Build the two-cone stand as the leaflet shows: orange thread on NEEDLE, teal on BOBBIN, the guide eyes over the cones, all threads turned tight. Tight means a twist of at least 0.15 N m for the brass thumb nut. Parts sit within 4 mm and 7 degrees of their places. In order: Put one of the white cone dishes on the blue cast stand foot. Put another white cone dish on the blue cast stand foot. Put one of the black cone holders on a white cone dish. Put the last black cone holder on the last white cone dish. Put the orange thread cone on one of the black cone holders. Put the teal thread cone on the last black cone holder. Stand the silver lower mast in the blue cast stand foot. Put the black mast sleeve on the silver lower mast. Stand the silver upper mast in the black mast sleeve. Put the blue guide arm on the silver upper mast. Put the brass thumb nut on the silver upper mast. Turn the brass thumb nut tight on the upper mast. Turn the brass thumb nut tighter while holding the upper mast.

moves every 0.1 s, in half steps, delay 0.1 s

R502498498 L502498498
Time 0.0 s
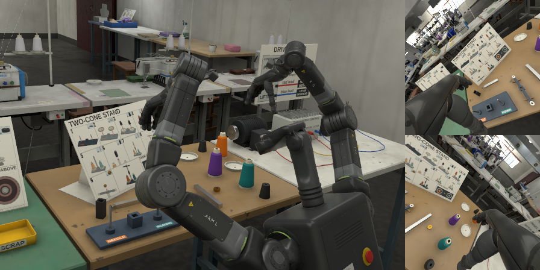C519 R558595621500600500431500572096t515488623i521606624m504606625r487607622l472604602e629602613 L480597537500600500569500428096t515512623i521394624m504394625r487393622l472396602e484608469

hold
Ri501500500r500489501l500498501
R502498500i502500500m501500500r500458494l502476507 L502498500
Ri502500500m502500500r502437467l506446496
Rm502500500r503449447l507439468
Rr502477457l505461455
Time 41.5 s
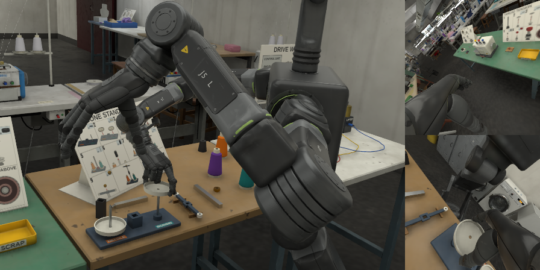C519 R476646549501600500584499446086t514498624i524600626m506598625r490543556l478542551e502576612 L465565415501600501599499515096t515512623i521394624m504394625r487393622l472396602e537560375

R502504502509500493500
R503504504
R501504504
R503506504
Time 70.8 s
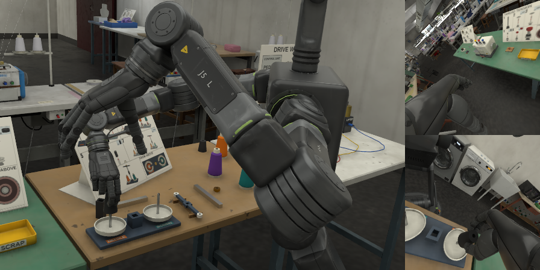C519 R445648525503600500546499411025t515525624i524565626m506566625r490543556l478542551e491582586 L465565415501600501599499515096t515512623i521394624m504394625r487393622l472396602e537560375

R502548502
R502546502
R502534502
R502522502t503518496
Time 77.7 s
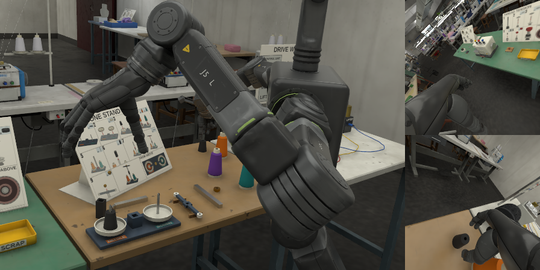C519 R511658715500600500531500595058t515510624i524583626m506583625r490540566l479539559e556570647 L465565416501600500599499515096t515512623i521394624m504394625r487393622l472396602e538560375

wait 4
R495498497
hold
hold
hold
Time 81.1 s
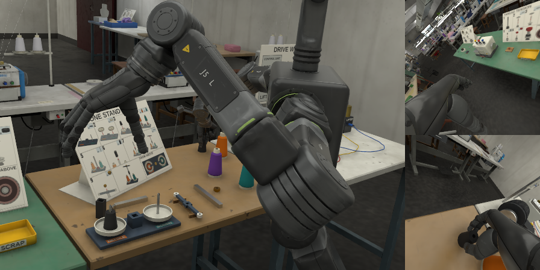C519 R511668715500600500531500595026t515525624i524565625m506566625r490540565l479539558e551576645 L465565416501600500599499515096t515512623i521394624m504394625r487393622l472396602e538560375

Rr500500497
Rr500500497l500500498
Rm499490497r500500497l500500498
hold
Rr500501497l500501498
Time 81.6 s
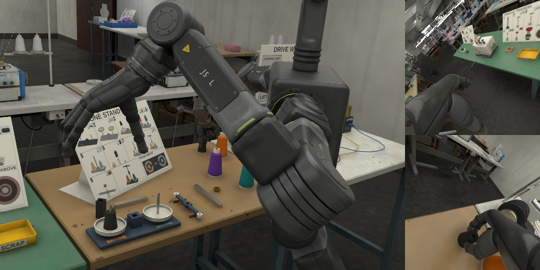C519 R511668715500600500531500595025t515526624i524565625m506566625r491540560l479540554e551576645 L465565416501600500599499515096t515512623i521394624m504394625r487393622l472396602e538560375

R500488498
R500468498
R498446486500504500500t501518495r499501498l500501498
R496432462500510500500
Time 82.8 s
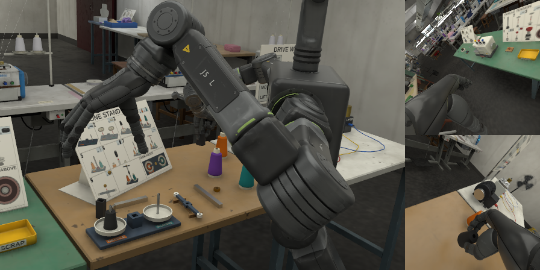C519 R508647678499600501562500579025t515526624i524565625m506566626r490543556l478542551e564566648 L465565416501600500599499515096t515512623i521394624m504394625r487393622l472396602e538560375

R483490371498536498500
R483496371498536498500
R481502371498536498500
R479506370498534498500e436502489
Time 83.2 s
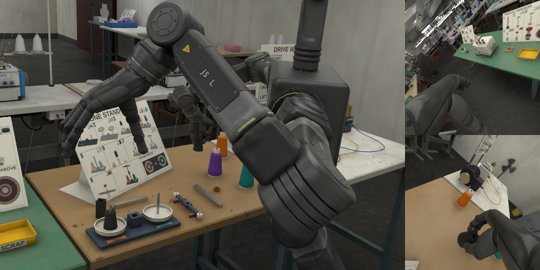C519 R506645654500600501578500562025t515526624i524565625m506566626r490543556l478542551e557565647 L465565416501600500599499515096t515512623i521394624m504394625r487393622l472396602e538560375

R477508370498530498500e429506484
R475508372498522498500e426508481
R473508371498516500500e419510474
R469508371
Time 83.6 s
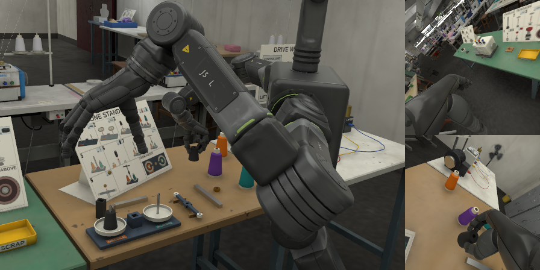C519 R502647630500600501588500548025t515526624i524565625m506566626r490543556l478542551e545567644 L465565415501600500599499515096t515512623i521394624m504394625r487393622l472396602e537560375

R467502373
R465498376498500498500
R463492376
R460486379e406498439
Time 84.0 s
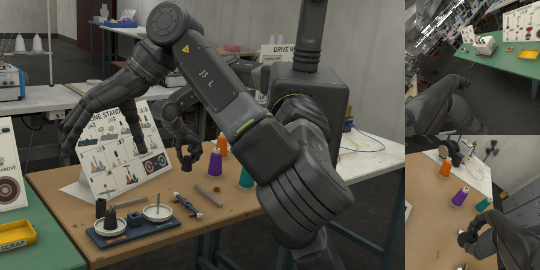C519 R496647606500600501589499546025t515526624i524565625m506566626r490543556l478542551e529569638 L465565415501600500599499515096t515512623i521394624m504394625r487393622l472396602e538560375

R460480381e409484435
R460474383e413482428
R460474383e420480425
R460472383e423476416
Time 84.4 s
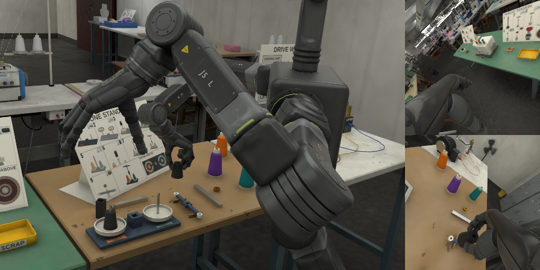C519 R488643584501600501589499546025t515526624i524565625m506566626r490543556l478542551e512567625 L465565415501600500599499515096t515512623i521394624m504394625r487393622l472396602e538560375

R458472383e426478408
R456474383
R460480391
R466486408
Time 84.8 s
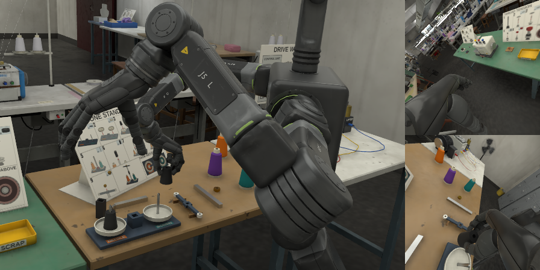C519 R480639561501600501589499546025t515526624i524565625m506566626r490543556l478542551e498564608 L465565415501600501599499515096t515512623i521394624m504394625r487393622l472396602e537561375

R476498435
R486510460
R495514481
R499510494
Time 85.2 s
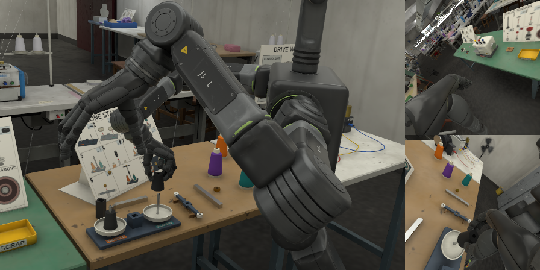C519 R476639549501600501589499546025t515526624i524565625m506566626r490543556l478542551e492566596 L465565415501600501599499515096t515512623i521394624m504394625r487393622l472396602e537561375

R500502500
hold
hold
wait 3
R505498505
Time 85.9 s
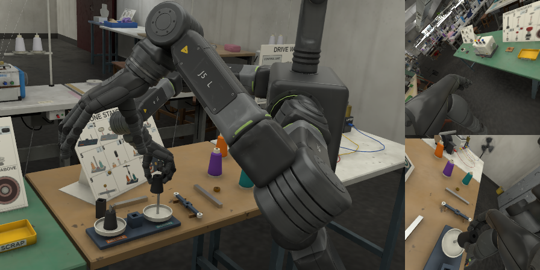C519 R475640548500600500589499546025t515526624i524565625m506566626r490543556l478542551e491567594 L465565415501600501599499515096t515512623i521394624m504394625r487393622l472396602e537561375

hold
hold
hold
R505502503498500498500
R509504505496500499500
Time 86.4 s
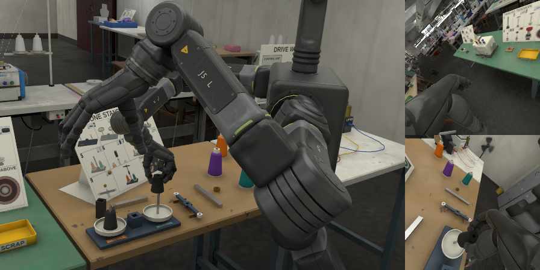C519 R476640549500600500589499546025t515526624i524565625m506566626r490543556l478542551e492567595 L465565415501600501599499515096t515512623i521394624m504394625r487393622l472396602e537561375

R509506507
R505506505
R501506504
R500506502
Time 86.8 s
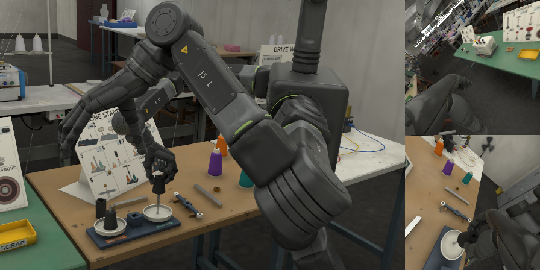C519 R477641549501600499589500546025t515526624i524565625m506566626r490543556l478542551e492567596 L465565415501600501599499515096t515512623i521394624m504394625r487393622l472396602e537561375

R502508500
R502510500
R502512502
R500516502
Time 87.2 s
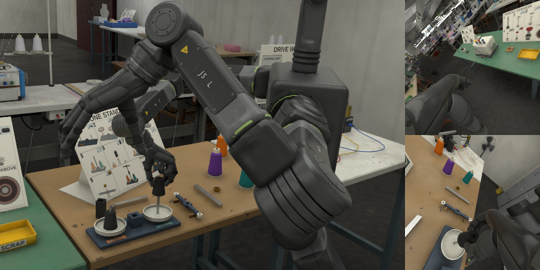C519 R477643549501600499589500546025t515526624i524565625m506566626r490543556l478542551e492568596 L465565415501600501599499515096t515512623i521394624m504394625r487393622l472396602e537561375

R502528502
R502538502
R502546502
R500548502
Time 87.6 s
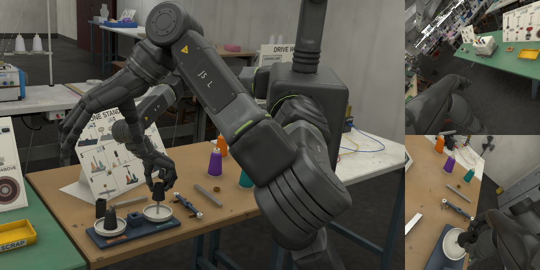C519 R477648549501600499589500546025t515526624i524565625m506566626r490543556l478542551e492571595 L465565415501600501599499515096t515512623i521394624m504394625r487393622l472396602e537561375

R502548502
R502546502
R502534502
R500522502
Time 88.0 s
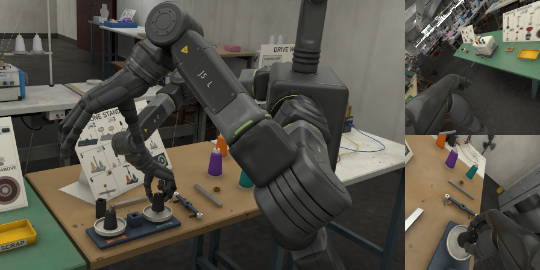C519 R477657549501600499589499546025t515526624i524565625m506566626r490543556l478542551e492577593 L465565415501600501599499515096t515512623i521394624m504394625r487393622l472396602e537561375

hold
R502502502
hold
hold
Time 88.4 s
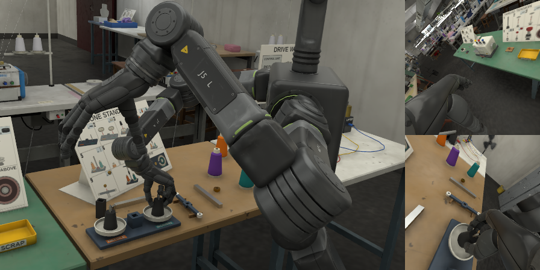C519 R477660549501600499589500546025t515526624i524565625m506566626r490543556l478542551e492578592 L465565415501600501599499515096t515512623i521394624m504394625r487393622l472396602e537561375

hold
Rt501509498i499496499m500495498
Rt500499500i500499500m500499500
Ri500501500m500501500
Rt500499500i500502500m500502500
Rt500499500i500503500m500503500
Rt500498500i500503500m500503500
Rt500492500i500509500m500509500r500498504l501498502
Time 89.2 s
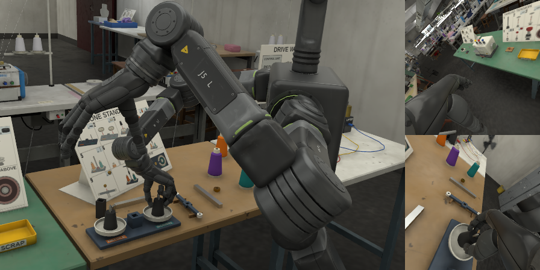C519 R477660549501600499589500546030t515523625i524567625m506568626r490543556l478542551e492578593 L465565415501600501599499515096t515512623i521394624m504394625r487393622l472396602e537561375

Rt500488500i500514500m500513500l500499503
Rt500484500i500517500m500516500r500498507l501498505
Ri500514500m500513500l500499504
Rr500500504
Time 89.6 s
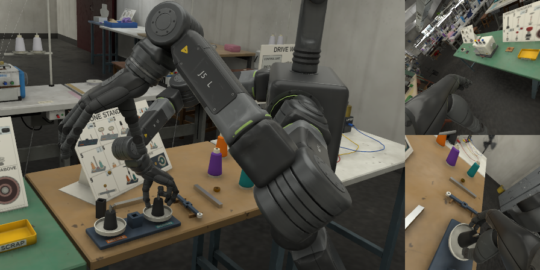C519 R477660549501600499589500546055t515511625i524581625m506582626r490541560l478540554e492578593 L465565415501600501599499515096t515512623i521394624m504394625r487393622l472396602e537561375

Rr500500502l500500502
Rr500500502
Rl500500502
Rm500500499r500500502
hold
R500488502l501499501
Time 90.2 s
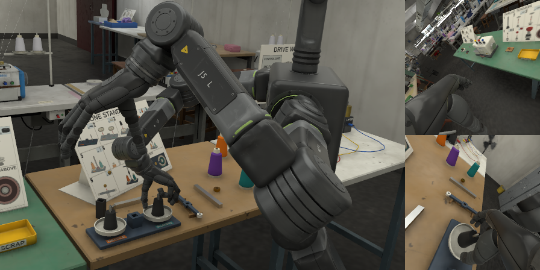C519 R477660549501600499589500546070t515504625i524589625m506589625r490541566l478540559e492578592 L465565415501600501599499515096t515512623i521394624m504394625r487393622l472396602e537561375

R500470502
R501446510
R507430523
R516432550
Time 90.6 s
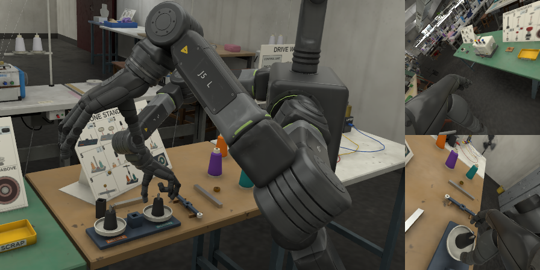C519 R477654550501600499589500546070t515504625i524589625m506589625r490541566l479539560e492576594 L465565415501600501599499515096t515512623i521394624m504394625r487393622l472396602e537561375

R526450581
R532472606500500498500
R535486616e556474591
R536494618e559476584
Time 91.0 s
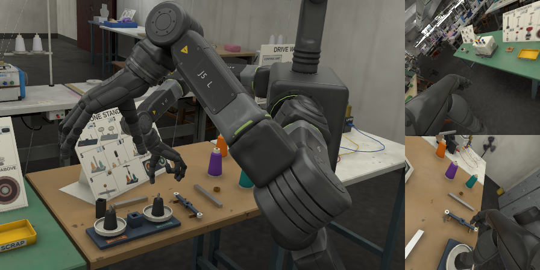C519 R481645565501600498589500546070t515504625i524589625m506589625r490541566l479539560e498569607 L465565415501600501599499515096t515512623i521394624m504394625r487393622l472396602e537561375

R535496616
R536500618
R536498618502496500500
R536500618502494500500
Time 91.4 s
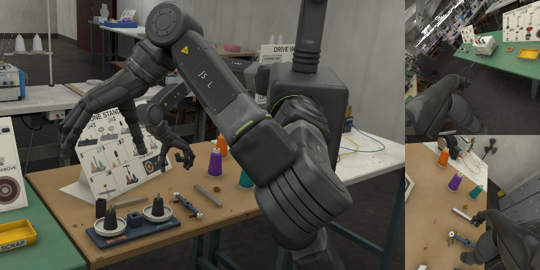C519 R488645587501600498589500546070t515504625i524589625m506589625r490541566l479539560e510565623 L465565415501600501599499515096t515512623i521394624m504394625r487393622l472396602e537561375

R536500620502490500500
R536500618500490500500
R536498618500490500500e580484549
R536496618502490502500
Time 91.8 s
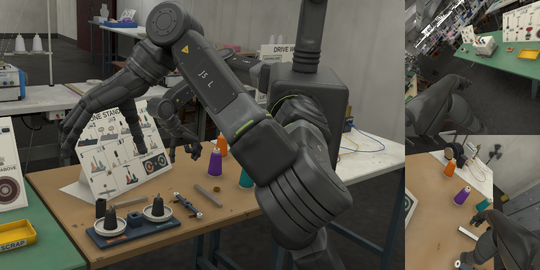C519 R494645609501600498586500551070t515504625i524589625m506589625r490541566l479539560e524563635 L465565415501600501599499515096t515512623i521394624m504394625r487393622l472396602e537561375

R536494618502490502500
R537494616502490500500
R539494615502490500500
R541492613502490502500
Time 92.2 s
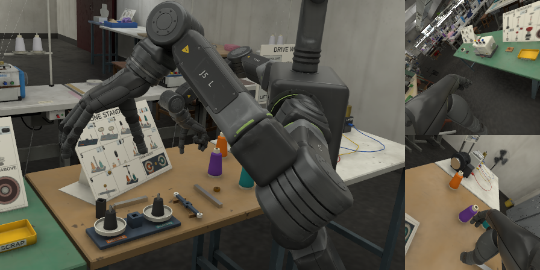C519 R501644632501600498582500557070t515504625i524589625m506589625r490541566l479539560e540562643 L465565415501600501599499515096t515512623i521394624m504394625r487393622l472396602e537560375

R543490615502490502500
R545488613502490500500
R547486610502490500500
R549484610502490500500
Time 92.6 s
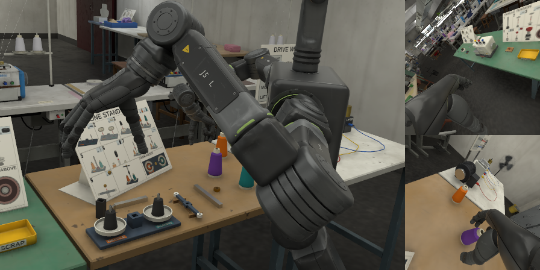C519 R509642653501600499578500562070t515504625i524589625m506589625r490541566l479539560e556562647 L465565416501600501599499515096t515512623i521394624m504394625r487393622l472396602e537560375

R551484610502490502500
R552482607502492502500
R552484607
R554486607502498500500
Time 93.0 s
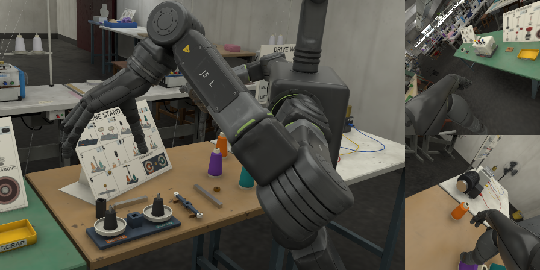C519 R518639674500600499575501567070t515504625i524589625m506589625r490541566l479539560e571564648 L465565416500600500599499515096t515512623i521394624m504394625r487393622l472396602e537560375

R554490605
R553496595
R545504584
R531512560
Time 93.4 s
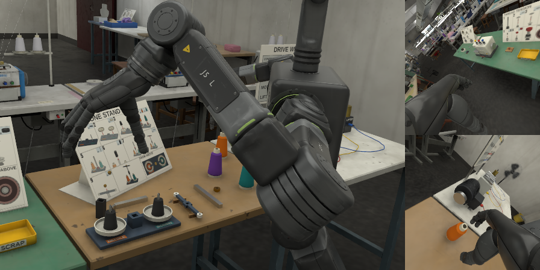C519 R529638693500600499574500567070t515504625i524589625m506589625r490541566l479539560e578565647 L466565416500600500599499515096t515512623i521394624m504394625r487393622l472396602e537560375

R519518536
R508518515
hold
hold
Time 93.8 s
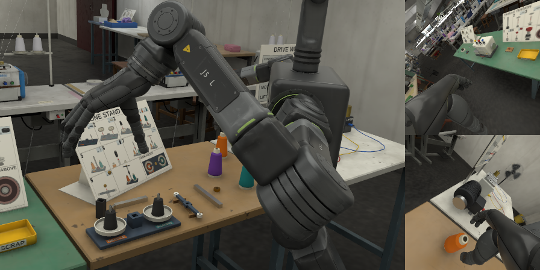C519 R532641700500600500574500567070t515504625i524589625m506589625r490541566l479539560e578566647 L466565416500600500599499515096t515512623i521394624m504394625r487393622l472396602e537560375

hold
hold
R498500500
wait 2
R498498498
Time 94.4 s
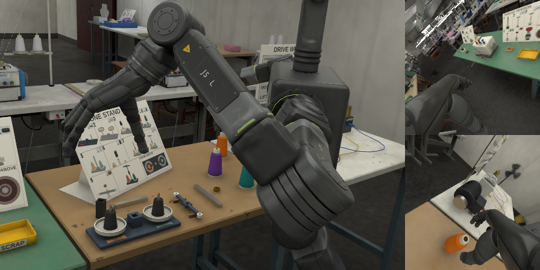C519 R532642700500600500574500567070t515504625i524589625m506589625r490541566l479539560e578566647 L466565416500600500599499515096t515512623i521394624m504394625r487393622l472396602e537560375

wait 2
R498498498
R495498497
R495498495
hold
R498498498
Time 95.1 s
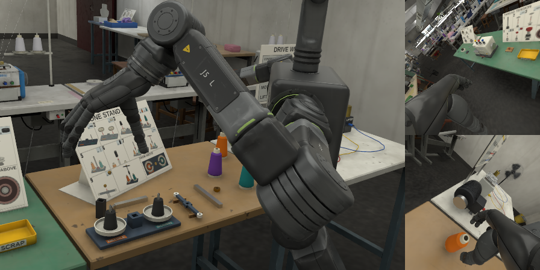C519 R532642700500600500574500567070t515504625i524589625m506589625r490541566l479539560e578565647 L466565416500600500599499515096t515512623i521394624m504394625r487393622l472396602e537560375

hold
Ri500499500m500499500
R500504500
R500516500t500505500i499497500m500497500r500500499l500500499
R502530500t500502500i500497500l500501500
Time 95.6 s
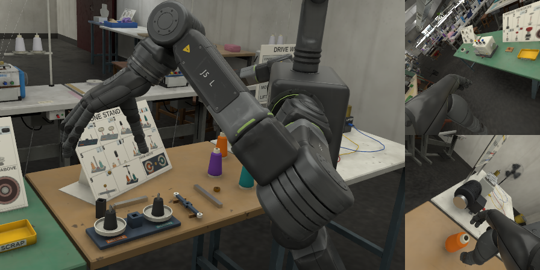C519 R532642700500600500574500567069t515505625i524588625m506588625r490541566l479539560e578565647 L466565416500600500599499515096t515512623i521394624m504394625r487393622l472396602e537560375

R500542498t500503500i500498500
R500548498t500509500i500494500m500495500r500500498l500500498
R498552498t500502500i500498500m500499500r500499500l500499500
R498544500t500508500i500496500m500496500r500500499l500500499
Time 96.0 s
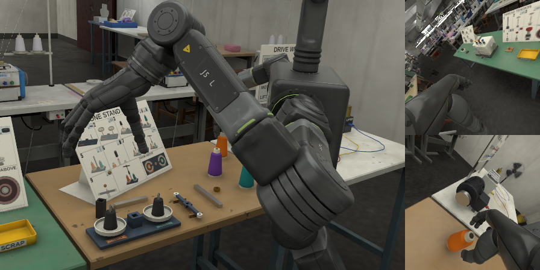C519 R532651699500600500574500567057t515511625i524583625m506584625r490540565l479539558e574566648 L466565416500600500599499515096t515512623i521394624m504394625r487393622l472396602e537560375

R498530500t500496500i500502500m500502500r500500501l500500501
R500514500
R500504498i500503500
hold
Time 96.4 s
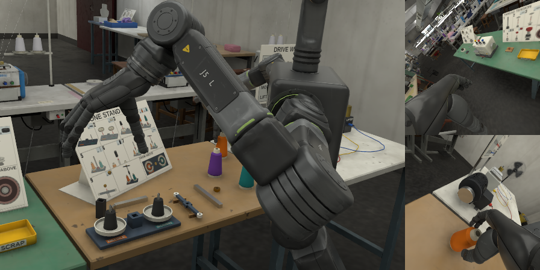C519 R532656700500600500574500567060t515510625i524584625m506585625r490540565l478539559e571566648 L465565416500600500599499515096t515512623i521394624m504394625r487393622l472396602e537560375

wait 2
Rt500503500i500497500m500497500
Rt500505500i500495500m500495500
Ri500495500
Rt500504500i500495500m500495500
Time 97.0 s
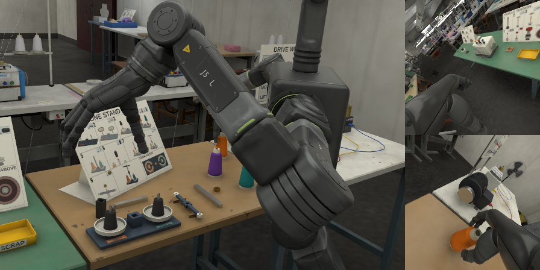C519 R532656700500600500574500567057t515511625i524583625m506583625r490540566l478539559e571566648 L465565416500600500599499515096t515512623i521394624m504394625r487393622l472396602e537560375

Rt500503500i500495500m500495500
Rt500504500i500495500m500495500
Rt500504500i500495500m500495500
Rt500504500i500495500m500496500
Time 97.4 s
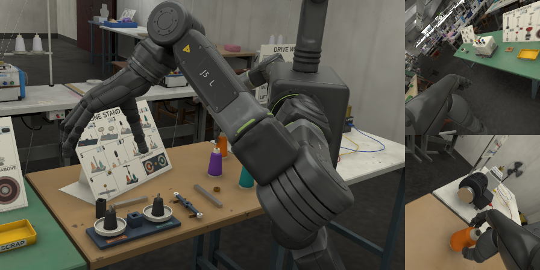C519 R532656700500600500574500567046t515515625i524576625m506577625r490540566l478539559e571566648 L465565416500600500599499515096t515512623i521394624m504394625r487393622l472396602e537560375

Rt500504500i500495500m500496500
Rt500505500i500495500m500496500
Rt500502500i500499500m501500500
Rt500510498i499496499m500497499r500500499l501500499
Rt501519496i499492498m500493498r500500497l501500497
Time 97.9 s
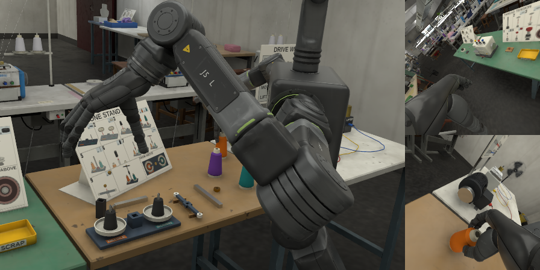C519 R532656700500600500574500567040t515518625i524572626m506573625r490540566l478539559e571566648 L466565416500600500599499515096t515512623i521394624m504394625r487393622l472396602e537560375

Rt501522494i499489497m500490497
Rt502521495m500490497r500500497l501500497
Rt502522495i498487498m500488497r500500497l501501498
Rl501501498
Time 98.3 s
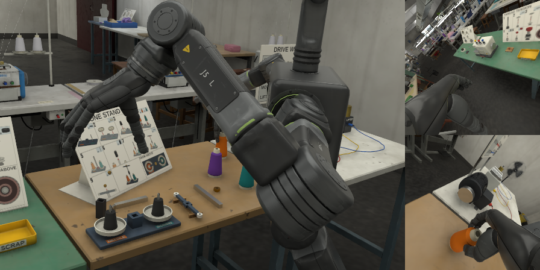C519 R532656700500600500574500567037t515520624i524572625m506573625r490540562l479539556e571566648 L465565416500600500599499515096t515512623i521394624m504394625r487393622l472396602e537560375

Rr500500497l500500498
hold
Ri499488497r500501497l500500498
R498486498
R498464498
